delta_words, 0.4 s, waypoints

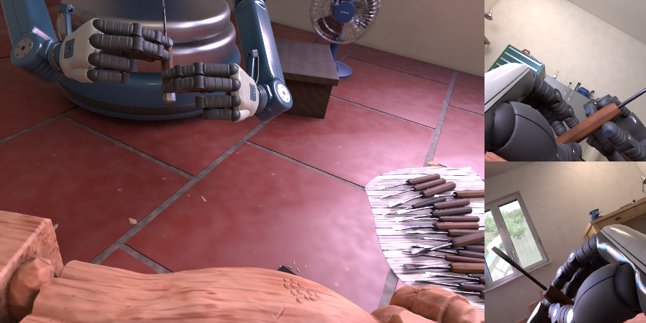R -131 259 708, 99 11 13, 17 -58 -80, 17, tips 22 45 176, 34 83 178, 9 83 178, -14 61 79, -31 59 72. L -103 309 680, -97 0 -25, -20 57 79, 18, tips 21 -44 177, 34 -83 179, 9 -84 178, -14 -58 83, -30 -58 76. Camera 592, 6 58 81, 99 -10 0

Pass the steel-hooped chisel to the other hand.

R right 0 close 13t500499500i500501500m500501500r500500500l501500500 L right 0 tipaway 0 close 14t501486496i499508498m499505498r499498496l500499497
